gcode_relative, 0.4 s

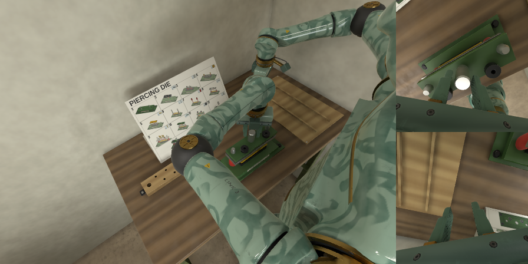R 445 -367 155, 0 0 -100, -19 98 0, 35. L 351 -132 155, 0 0 -100, -86 -50 0, 34. Base. Camera 156 298 779, 46 -41 -79, -77 -63 -12

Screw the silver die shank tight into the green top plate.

T2 G91 G1 X-0.4 Y-0.7 Z-0.5 A0.0 B0.3 C21.1 S0.0
